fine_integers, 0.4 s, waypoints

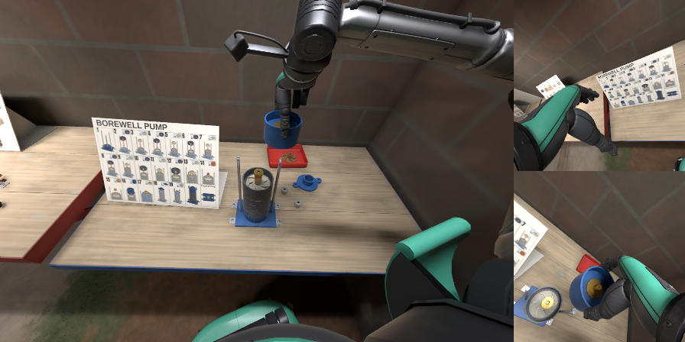R 456 -224 1093, -2 -6 -100, 94 -35 0, 82, tips 15 -1 124, 24 96 125, 6 96 125, -10 43 55, -22 42 51. L 426 247 1210, 0 0 -100, -100 0 0, 96, tips 15 12 123, 21 -106 124, 4 -106 125, -13 -107 122, -28 -104 102. Base. Head -20 40. Camera 129 -29 1309, 64 -26 -72, -34 -94 4
45638,-22365,109339,25513,17659,-827,8223,1533,-140,12450,2381,9583,12520,610,9584,12515,-1035,4317,5548,-2200,4198,5082,42590,24676,120996,-22194,22169,4,9600,1506,1202,12308,2108,-10567,12423,399,-10621,12530,-1252,-10690,12154,-2812,-10439,10221,0,0,0,-3494,6993

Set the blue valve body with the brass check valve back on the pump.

43243,-15625,105404,25549,17706,-878,6768,1628,2941,12363,2274,7991,12624,555,8052,12396,-1059,4350,5529,-2158,4193,5077,42562,24693,121012,-22196,22174,-12,9600,1506,1202,12308,2108,-10567,12423,399,-10621,12530,-1252,-10690,12154,-2812,-10439,10221,-2,3,3,-3492,6991
